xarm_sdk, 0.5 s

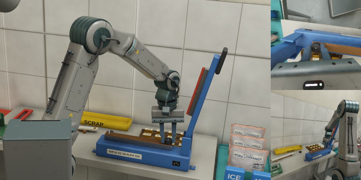R 312 -391 942, -4 -9 -99, 17 98 -10, 27. Base. Camera -885 -93 1602, 92 -13 -36, -12 -99 5
arm.set_servo_cartesian([312.1, -391.0, 942.0, -174.4, -1.6, 170.2])
arm.set_gripper_position(210)
base.move(0.0, 0.0, 0.0)

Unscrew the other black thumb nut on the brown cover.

arm.set_servo_cartesian([312.4, -390.1, 941.9, -176.1, -4.5, 204.9])
arm.set_gripper_position(3)
